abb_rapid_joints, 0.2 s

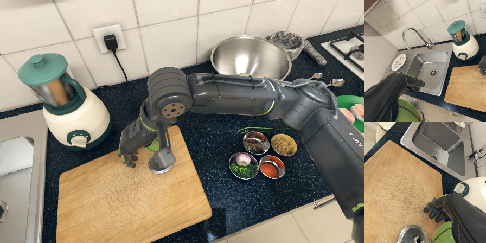R joints 63 61 -49 108 77 -84 8, 467 -285 111, -16 -11 -98, 84 50 -20, 74, tips 15 2 125, 21 94 126, 4 89 126, -13 88 123, -29 91 109. L joints 146 8 -88 87 108 -95 81, 357 -58 428, 0 0 -100, -100 0 0, 96, tips 15 12 123, 21 -106 124, 4 -106 125, -13 -107 122, -28 -104 102. Torso joints 397. Camera 289 -130 573, 28 -51 -82, -89 -45 -3
T_ROB_R: MoveAbsJ [62.6,61.5,-49.2,107.6,77.5,-84.0,8.5], vmax, fine, tool0;
T_ROB_R: g_MoveTo 74.3;
T_ROB_R: Set_thumb [14.8,2.1,124.6];
T_ROB_R: Set_index [21.3,93.7,126.0];
T_ROB_R: Set_middle [3.5,89.2,125.8];
T_ROB_R: Set_ring [-12.8,87.7,122.7];
T_ROB_R: Set_little [-29.1,91.1,108.7];
T_ROB_L: MoveAbsJ [145.8,7.9,-88.1,87.5,108.4,-95.2,80.7], vmax, fine, tool0;
T_ROB_L: g_MoveTo 96.0;
T_ROB_L: Set_thumb [15.0,12.0,123.1];
T_ROB_L: Set_index [21.1,-105.6,124.2];
T_ROB_L: Set_middle [4.0,-106.2,125.3];
T_ROB_L: Set_ring [-12.6,-106.9,121.5];
T_ROB_L: Set_little [-28.2,-104.4,102.2];
Set_torso [397.2];

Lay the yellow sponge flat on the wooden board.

T_ROB_R: MoveAbsJ [63.0,60.1,-49.6,106.3,76.7,-84.1,8.3], vmax, fine, tool0;
T_ROB_R: g_MoveTo 86.2;
T_ROB_R: Set_thumb [14.8,-4.0,124.1];
T_ROB_R: Set_index [21.3,97.8,125.5];
T_ROB_R: Set_middle [3.6,97.1,124.9];
T_ROB_R: Set_ring [-12.8,97.8,121.7];
T_ROB_R: Set_little [-27.7,97.3,105.7];
